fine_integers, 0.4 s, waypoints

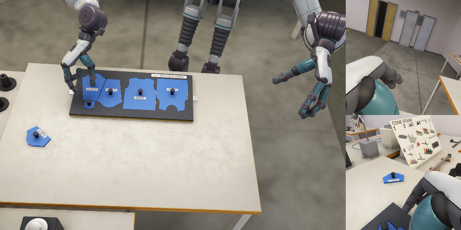R 736 -257 78, 33 44 -84, 77 -64 -4, 31, tips 21 23 153, 22 93 155, 9 55 90. L 650 457 316, 57 -48 -66, -71 -70 -10, 119, tips 21 13 152, 30 -130 154, 6 -130 154. Camera 1408 330 1089, -56 -18 -81, -39 92 7
73562,-25663,7774,-25220,-11594,-7241,3062,2139,2283,15309,2189,9298,15504,859,5473,8998,64980,45657,31575,24441,-10789,11503,11900,2137,1349,15195,2994,-12956,15361,580,-13007,15449

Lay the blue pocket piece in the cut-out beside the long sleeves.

70873,-29369,14891,-25194,-11610,-7203,3137,2155,2232,15311,2178,9312,15501,859,5390,9233,64973,45687,31611,24451,-10786,11499,11900,2134,1348,15194,2994,-12955,15362,580,-13005,15450
